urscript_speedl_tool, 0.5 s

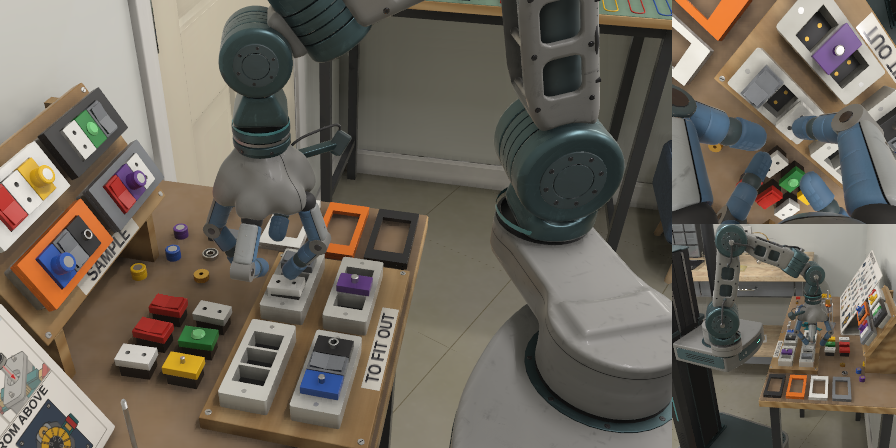R -76 525 653, 0 100 0, -23 0 -97, 48, tips 0 -33 129, 24 0 155, 0 34 127, -32 0 157. Base. Camera 1453, 0 58 81, 100 0 0

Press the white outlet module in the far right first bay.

speedl(in_tool([0.005, 0.000, 0.059, 0.00, 0.00, 0.00]), a=5)
rq_move(179)
set_thumb([0.000, 0.000, 0.000])
set_index([0.000, 0.000, 0.000])
set_middle([0.000, 0.000, 0.000])
set_ring([0.000, 0.000, 0.000])
set_base([0.000, 0.000, 0.000])
